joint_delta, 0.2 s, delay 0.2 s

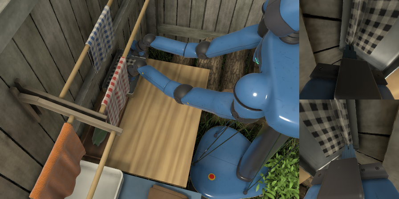R joints -1 42 48 7 -46 -100, 819 -184 82, 68 9 -72, 72 10 69, 2. L joints -22 47 38 -28 -49 -48, 790 8 83, 68 10 -72, -72 -10 -69, 2. Torso joints 667. Base. Camera 155 811 1423, 25 -47 -85, -91 -41 -5

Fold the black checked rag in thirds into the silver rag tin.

R500493506487442508499 L498497498545457472499 B500500500
